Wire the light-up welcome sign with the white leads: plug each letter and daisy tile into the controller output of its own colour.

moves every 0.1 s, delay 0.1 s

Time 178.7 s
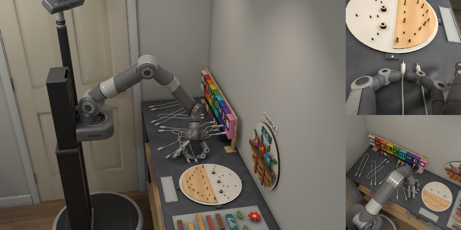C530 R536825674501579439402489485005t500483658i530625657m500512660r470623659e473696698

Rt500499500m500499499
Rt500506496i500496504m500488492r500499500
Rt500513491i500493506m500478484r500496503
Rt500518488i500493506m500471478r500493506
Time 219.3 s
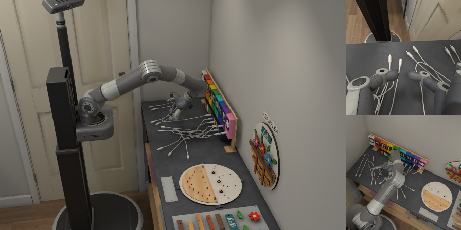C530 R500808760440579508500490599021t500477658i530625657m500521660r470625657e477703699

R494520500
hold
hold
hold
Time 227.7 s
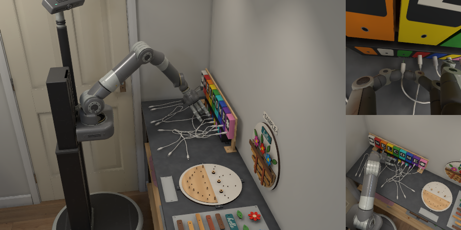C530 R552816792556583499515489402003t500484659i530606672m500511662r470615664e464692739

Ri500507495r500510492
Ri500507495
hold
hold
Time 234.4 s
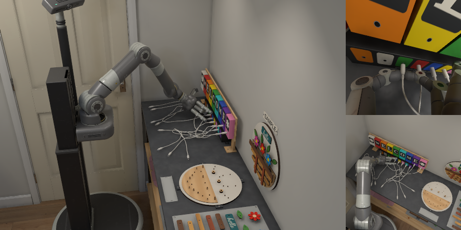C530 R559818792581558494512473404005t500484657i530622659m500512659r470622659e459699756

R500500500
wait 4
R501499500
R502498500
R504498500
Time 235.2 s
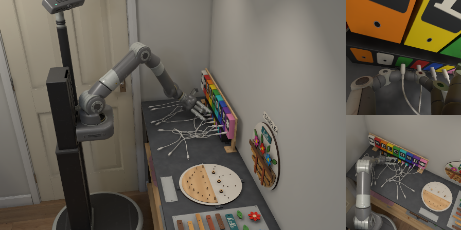C530 R559818792581558494512473404005t500484657i530626655m500512659r470627655e459699756

R507498500
R511497499500500499500
R513497498
R510498498
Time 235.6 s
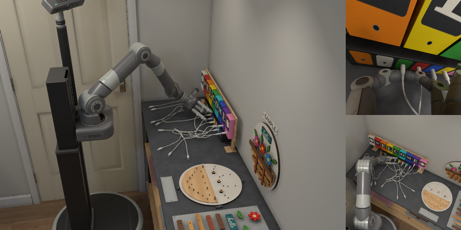C530 R560818793581559494513473404005t500484657i530626655m500512659r470627655e459699756

R510499498500501499500
R508498498
R507498498
hold
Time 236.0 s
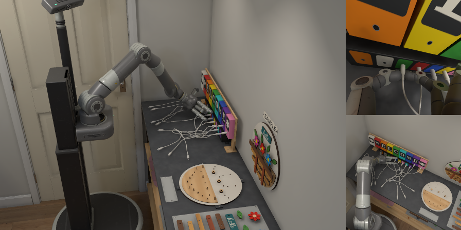C530 R560818793581558494512473404005t500484657i530626655m500512659r470627655e459699756

hold
R504499499t500509495m500484491
R502500499t500500501m500499500
R502500499t500498500m500501500
R500499500500500500500t500497500m500502500
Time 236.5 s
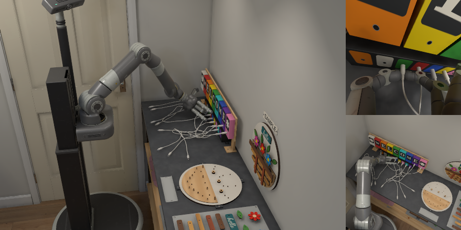C530 R560818793581558494512473404006t500483657i530626655m500512660r470627655e459699756

R494494499500500501500t500496500m500503500
R486488497500500502500t500494500m500507500
R477483496501499505500i500499501r500499501
R472481495501498508500t500498500
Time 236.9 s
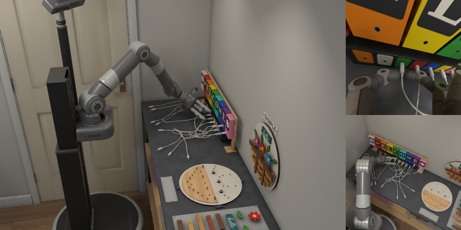C530 R555814792580560494513474404016t500478657i530626655m500518660r470627655e455693754

R469480492501495511500
R467480491502490511500t500500501i500499501r500499501
R468482489502484509500
R471486487502480508500
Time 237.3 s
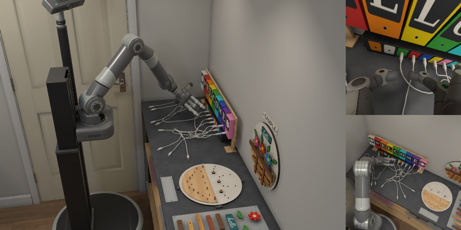C530 R543806790572569502524478405021t500477657i530625656m500521660r470626656e449681745

R478491489502481505500
R483495490501482503500
R486496492501483502500
R487495492502484502500
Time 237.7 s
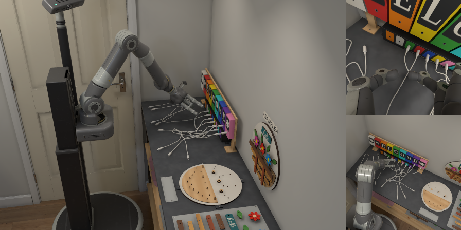C530 R532802786563574523551482416021t500476658i530625657m500521660r470625657e445672729

R489495491502485502500
R489496492502486502500
R489496494502486502500
R490496494502485502500
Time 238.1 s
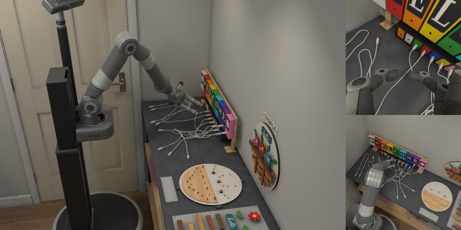C530 R527800782554575538569485429021t500476658i530625657m500521660r470625657e446670713

R490496493502484502500
R490496493502484502500
R489496494502484502500
R489496494501481502500
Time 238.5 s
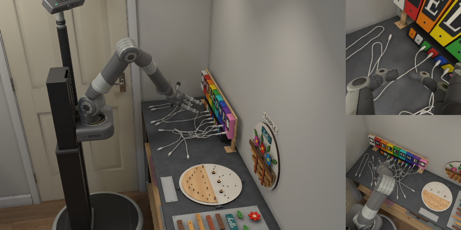C530 R521798780542575550584488447021t500476658i530625657m500521660r470625657e449673694

R488497494501476502500
R488497495501471502500
R490498497501469501500
R492500499500469500500
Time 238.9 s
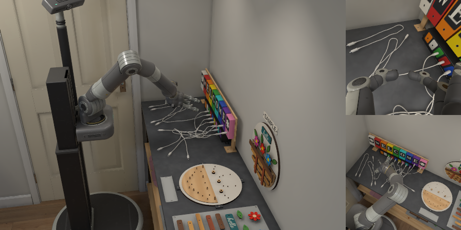C530 R515797778520576562597491480021t500476658i530625657m500521660r470625657e454683674

R492502500500469501500
R492502501500469501500
R492502501499470500500
R492501502499470500500
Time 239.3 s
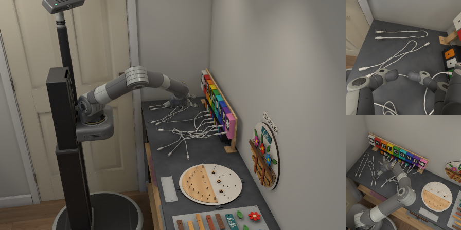C530 R511797778490576564596490526021t500476658i530625657m500521660r470625657e463697666

R492501503499469500500e524525515
R492502503499469500500
R491502503499469500500
R490502503499469500500
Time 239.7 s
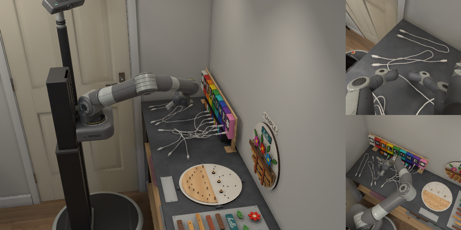C530 R506798778463577552573490567021t500476658i530625657m500521660r470625657e473707672

R490502503500470499500
R490502503500470499500
R490501503499469499500
R490501504499469499500
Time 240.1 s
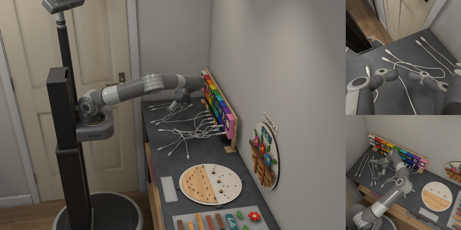C530 R501798778445578530535489593021t500476658i530625657m500521660r470625657e480712686

R489502504499469499500
R489502503499470499500e505504538
R489502503499470499500
R489502503500470500500
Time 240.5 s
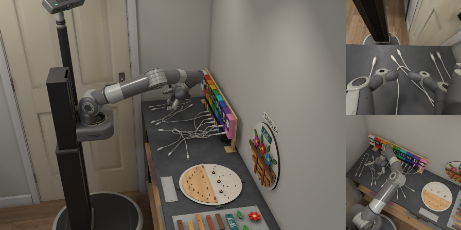C530 R496799779439579498483489598021t500476658i530625657m500521660r470625657e483714706

R488504503500471500500
R488508501500475499500
R489514499500481499500
R491521497500487499500
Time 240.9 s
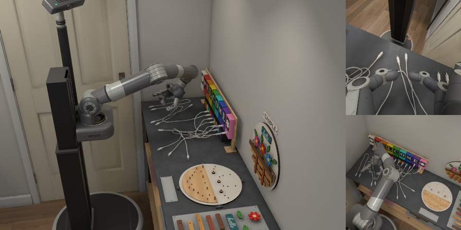C530 R492801779444579476449489585021t500476658i530625657m500521660r470625657e482713716

R492529495500493500500e506514502
R493529495500497500500e507516497
R496517497
hold
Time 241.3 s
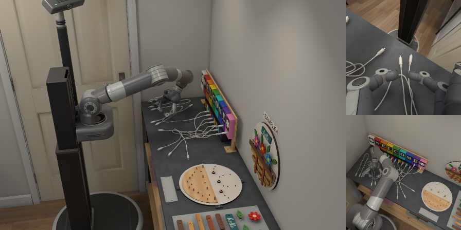C530 R488812777447579469438489578021t500476658i530625657m500521660r470625657e484717718

hold
hold
R493508493500498500500
R487517487500496500500
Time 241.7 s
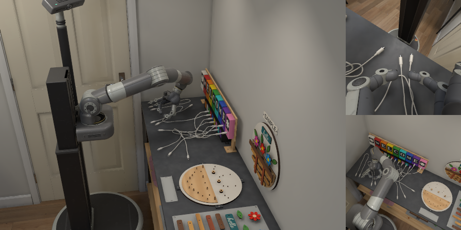C530 R488813777448579469438489578021t500476658i530625657m500521660r470625657e484718718

R487519487500497500500
R490517490500498500500
R493516494500498500500
R496514497
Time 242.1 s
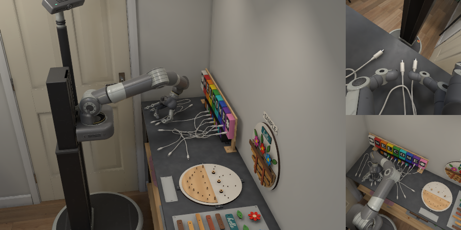C530 R483821772449579467434489575021t500476658i530625657m500521660r470625657e485719715

R499508499
hold
R500501500
hold
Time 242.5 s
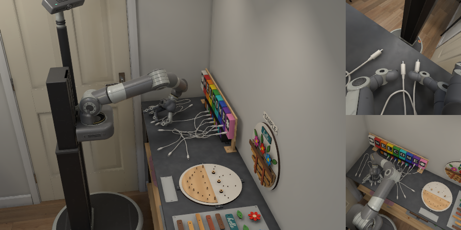C530 R482825771450579466434490574020t500477657i530625657m500521660r470625657e486721715

Rt500504501m500496500
Rm500495500
Rt500504500
Rt500504500m500495500
Rm500495500
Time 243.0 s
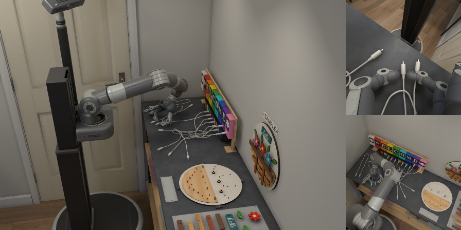C530 R482825771450579466434490574013t500480658i530625657m500517660r470625657e486721715

Rt500503500m500495500
Rt500503500m500495500
Rt500504500m500500501
Rt500502499m500495498
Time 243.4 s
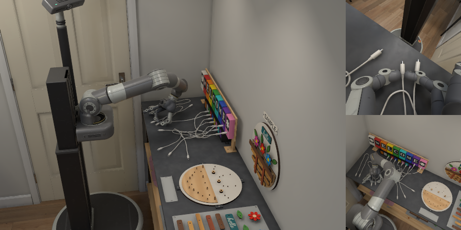C530 R482825771450579466434490574005t500483658i530625657m500512660r470625657e486721715

Rt500509495i500496503m500484490r500496503
Rt500515490i500493506m500474481r500493506
Rt500517488i500492506m500471478r500492506
R500500500t500519487i500492506m500470477r500492506
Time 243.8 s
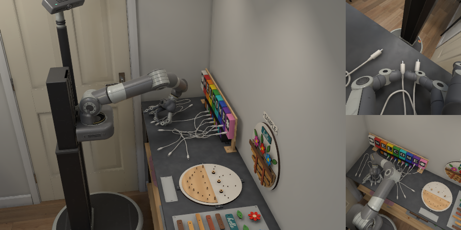C530 R482825771450579466434489574004t500484658i530620661m500511660r470622659e486721715

R500496500i500492506r500492506
R500492499i500492505r500492506e499497498
R500489499i500492505m500470478r500492506e498494498
R500488500t500517489i500492505m500474482r500492505e498493499
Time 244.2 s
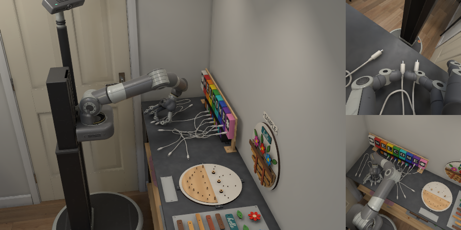C530 R482822771449579466434489574004t500484658i530610668m500511660r470614666e485719714

R500488501t500514491i500492505m500478486r500492505e498494499
R500490500t500510494i500492505m500483490r500492505
R500493499i500491504m500485491r500492505
Ri500494503r500492504
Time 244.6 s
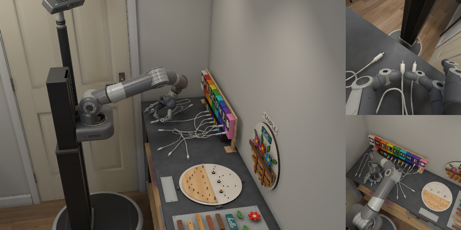C530 R482818771450579466433489574004t500484658i530602673m500511661r470605671e484717713

R500500500i500496502r500493503
hold
Ri500498500r500496502
hold
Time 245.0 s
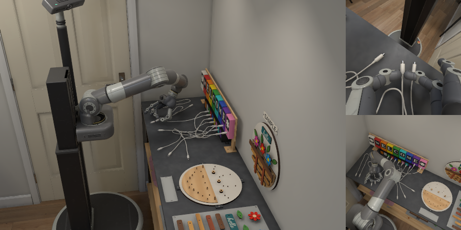C530 R482817771450579466434489574004t500484658i530595676m500511661r470596675e484717713

R500499501500501500500
R502492506500510500500
R505483511500522500500
R507481512500527499500t500511493i500501500m500483489
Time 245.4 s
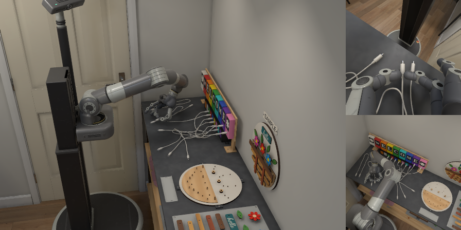C530 R482816773447579469438490578004t500484658i530594676m500511661r470594677e484717712

R507483513501528499500t500513492m500480487r500501499e500500474
R507486513501529500500t500514491m500477485e500502472
R508489512501528500500t500516489m500475482e499501473
R509493513501528500500t500518488m500472480e498501473
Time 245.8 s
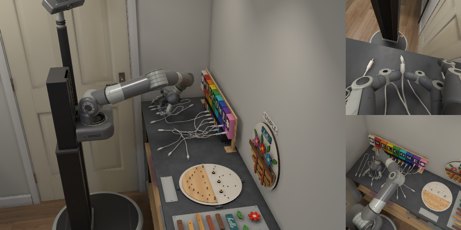C530 R485808780440580497482490598004t500484658i530595676m500511661r470594676e484716699

R509496513500529500500t500520486m500470477e498502474
R510498512500529500500
R510498512501528499500
R509497512501528499500
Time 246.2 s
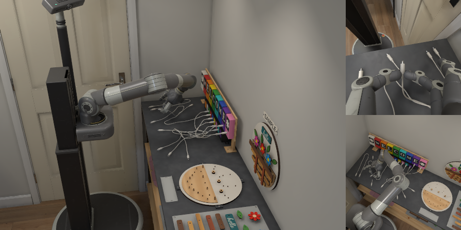C530 R490806786445580522525491596004t500484658i530595676m500511661r470595676e482716689

R508497513501528499500
R508497513501528499500
R508497513500528499500
R508498513500529499500e489486487
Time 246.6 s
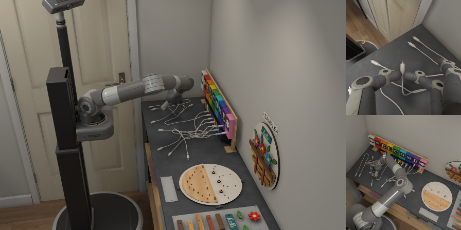C530 R494805791458581541558490581004t500484658i530595676m500511661r470595676e479712683

R508498513501529499500e488484491
R509498511501528499500
R511499509500528499500
R512501507500528500500
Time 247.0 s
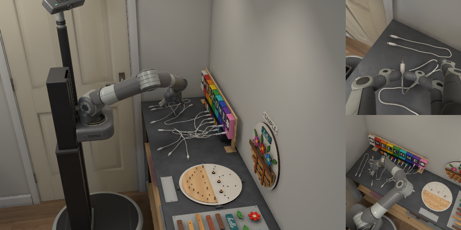C530 R498804797479581554587490548004t500484658i530595676m500511661r470595676e474704680

R514502504500528500500
R515502503500528499500
R514503503499528499500
R513503503499526499500
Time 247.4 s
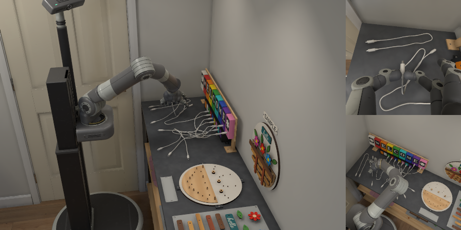C530 R505805800504581558599490507004t500484658i530595676m500511661r470595676e466690688

R513502503499523499500
R512501502499521499500
R511500502499519499500
R509501502499516499500
